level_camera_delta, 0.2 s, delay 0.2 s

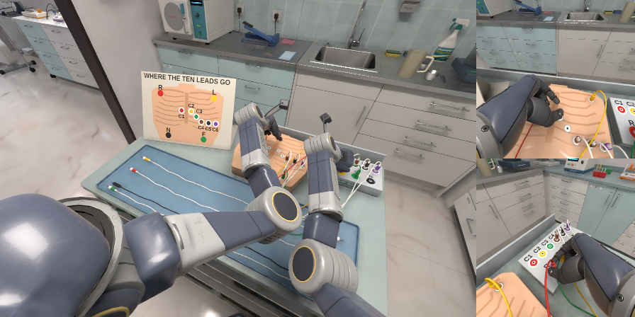R 345 530 518, 5 83 56, 99 1 -11, 1, tips 14 34 125, 16 56 125, 6 44 65, -10 43 58, -22 41 52. L 160 496 613, 57 82 1, 1 0 -100, 3, tips 15 -33 124, 16 -60 125, 6 -43 74, -10 -40 66, -21 -39 59. Base. Camera 617, 0 71 70, 100 0 0

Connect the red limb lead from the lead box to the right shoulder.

R500507500500500500499t501509498i500496499m500500500r500500499l500500500 L500500500500500500501t500500500i500500500m500500500r500500501l500500499 B500500500
